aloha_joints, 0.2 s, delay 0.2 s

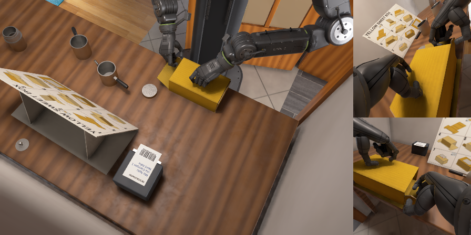R joints -25 29 -33 124 -6 -42 67, 302 -60 830, 6 54 -84, 99 -12 -1, 17, tips 14 19 90, 14 59 91, 5 37 63, -8 34 58, -18 33 50. L joints 18 42 -61 119 24 -46 18, 374 45 858, 7 -11 -99, -64 76 -13, 18, tips 17 -18 90, 14 -60 92, 6 -36 62, -9 -34 55, -18 -33 50. Torso joints 816. Base. Camera 934 124 1758, -40 -11 -91, -33 94 3
[0.316, 0.734, -1.058, 2.075, 0.419, -0.805, 0.312, 0.22, 0.017, -0.018, 0.090, 0.014, -0.060, 0.092, 0.006, -0.036, 0.062, -0.009, -0.034, 0.055, -0.018, -0.033, 0.050, -0.439, 0.498, -0.576, 2.167, -0.113, -0.728, 1.164, 0.21, 0.014, 0.019, 0.090, 0.014, 0.059, 0.091, 0.005, 0.037, 0.063, -0.008, 0.034, 0.058, -0.018, 0.033, 0.050, 0.816, 0.000, 0.000, 0.000]

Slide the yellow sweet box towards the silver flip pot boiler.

[0.120, 0.834, -0.868, 2.163, 0.328, -0.740, 0.577, 0.21, 0.014, -0.019, 0.090, 0.014, -0.060, 0.092, 0.006, -0.037, 0.062, -0.009, -0.033, 0.054, -0.017, -0.033, 0.050, -0.432, 0.529, -0.574, 2.243, -0.112, -0.798, 1.183, 0.21, 0.014, 0.019, 0.090, 0.014, 0.059, 0.091, 0.005, 0.037, 0.062, -0.008, 0.034, 0.056, -0.018, 0.033, 0.050, 0.816, 0.000, 0.000, 0.000]
